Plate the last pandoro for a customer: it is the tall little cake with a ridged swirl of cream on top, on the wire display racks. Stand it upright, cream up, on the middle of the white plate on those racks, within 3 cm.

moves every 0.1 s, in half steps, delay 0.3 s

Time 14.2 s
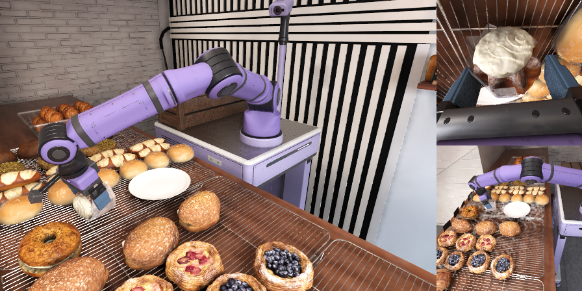C523 R412602401505594533415486551094e499521428

R499506502
R500502503499500502497
hold
R502496501500500500497
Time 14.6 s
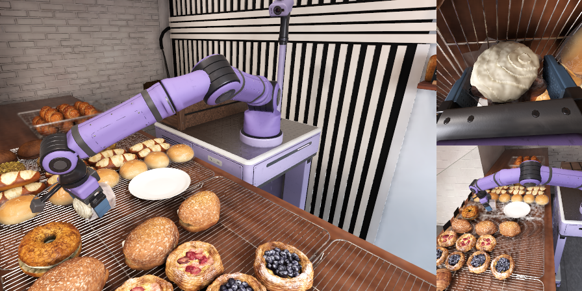C523 R411608401505594533415486551090e497525428

hold
R500498503500500500497
hold
R500498503500500500497
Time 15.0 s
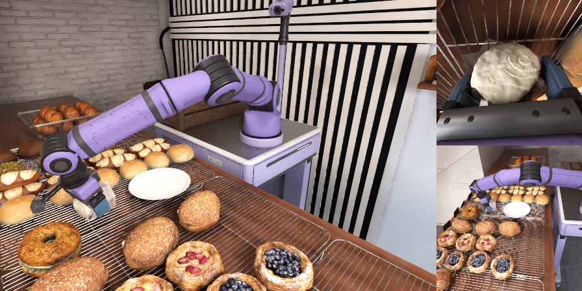C523 R411608401504594533415486551084e497526427

hold
R500496503500500500497
hold
hold
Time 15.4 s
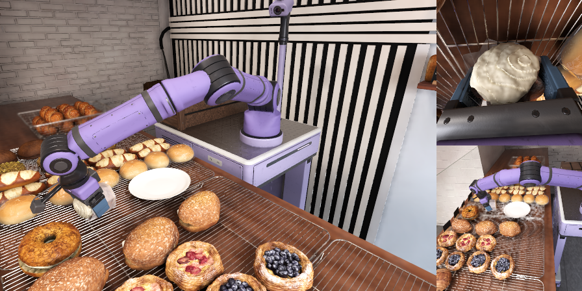C523 R411608401504594533415486551078e497526427

hold
R500498503500500500497
R500498503500500500496
hold
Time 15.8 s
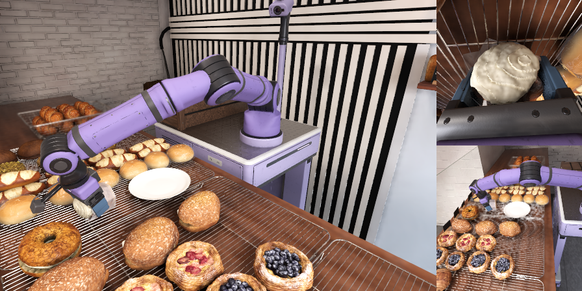C523 R411608401504594534415486551076e497526427

hold
R500480503
R500462503
R503448508
R507446511
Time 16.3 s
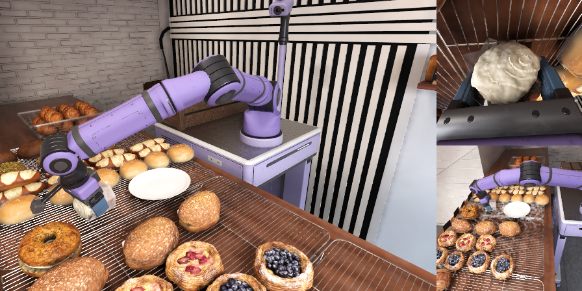C523 R411608401504594534415486551072e497526427

R506462508
hold
hold
hold
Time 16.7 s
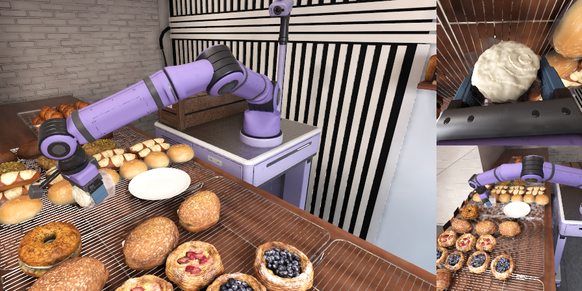C523 R412597402504594533415486551072e499520429

hold
Re493494505
Re487486512
Re484482515
R508492506493500505500
R518486516481502513500
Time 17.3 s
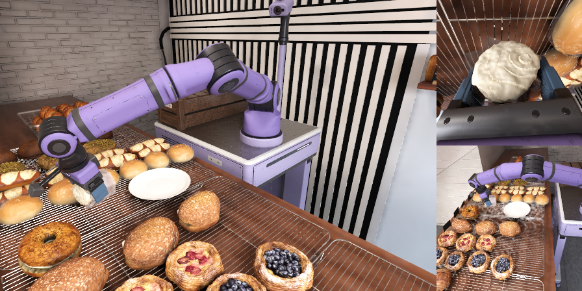C523 R412597402504594534415486551072e499518429

R527482523472504521500
R531484529471504522500
R531488529471504522500
R531490529471504522500
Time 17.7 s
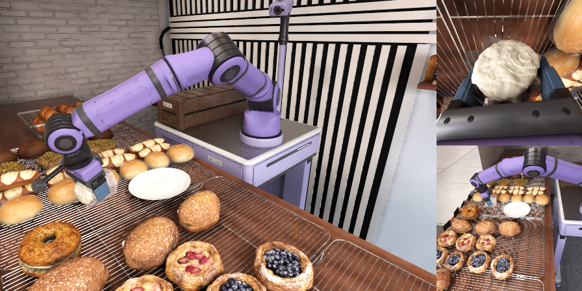C523 R414596403500596527416485553072e502510432

R531492529472504521500
R532492530469504521500
R532494527469504521497
R532494530471504522496
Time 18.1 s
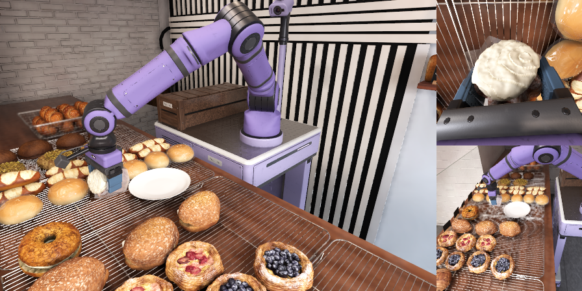C523 R420594409484599506421484559072e514493437

R528494526476504519500
R522494521480504514500
R515498516482502511500
R514496514485502511500
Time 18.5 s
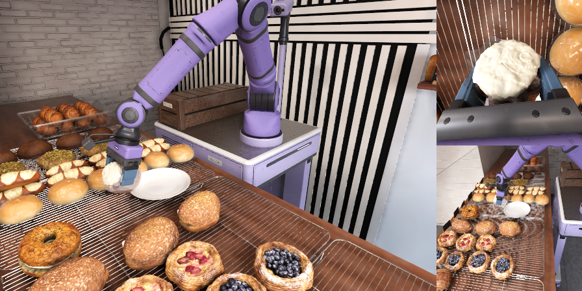C523 R427593415468594485425485565069e517478449

R514498517488502511500
R514504514489500507500
R509500511490500505500
R509488508491500508500e438492576
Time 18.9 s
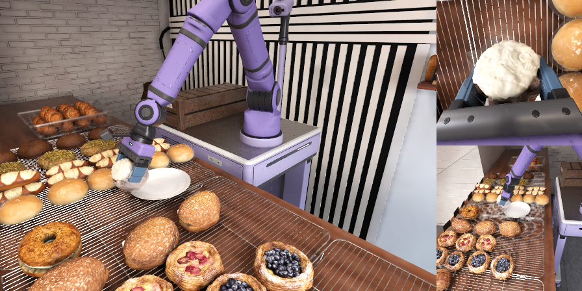C523 R431593419458587474429486569069e509468465

R511488509492500506500e451496563
R508494512490502505500
R510496506490500505500
R515496513487500510500
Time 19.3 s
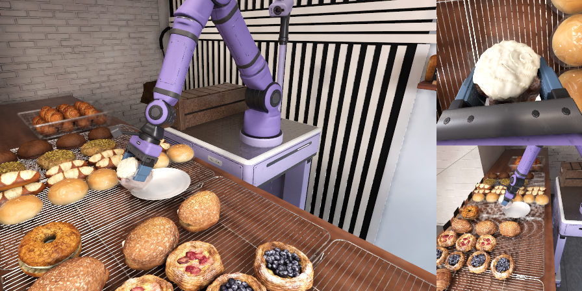C523 R434593421453583469430487570069e493465483

R523498522479502516500
R528498529472504521500
R533498529468504522500
R533502529469504521500
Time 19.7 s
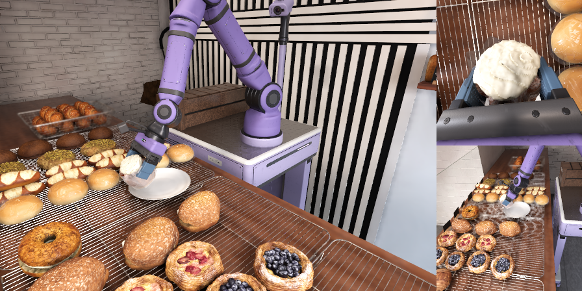C523 R436593423449577463431488572069e485465493

R531506529469504521500
R526510525469504521500
R523516525471504522500
R517516517477504517500
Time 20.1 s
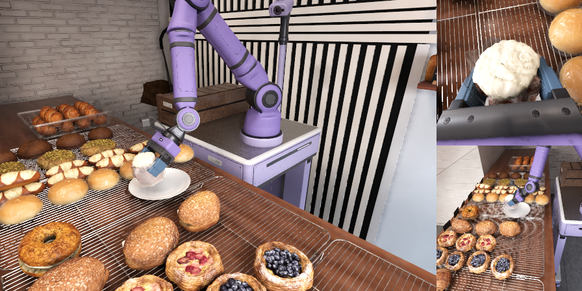C523 R442593429436559450435494576069e474471502

R508508509488502508500
hold
hold
hold
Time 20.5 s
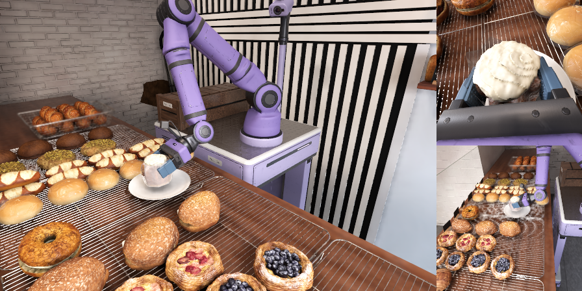C523 R447597433427538443438500578069e462482500

hold
R502512504
R505526507
R503524505
R502512504
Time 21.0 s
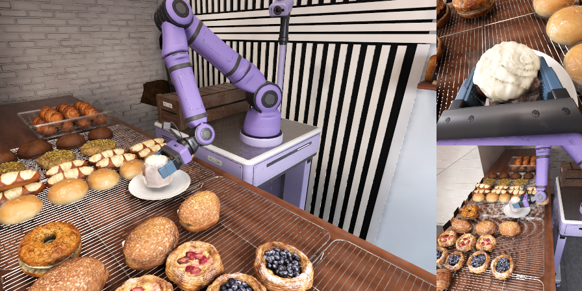C523 R448597434427536442438501579069e461484500

hold
R500500503
hold
R500498503
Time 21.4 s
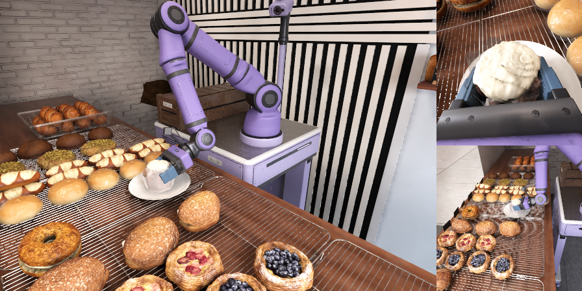C523 R448602434427536442438500578069e458489498

R500498503499500502525
hold
R500498503500500500500
hold
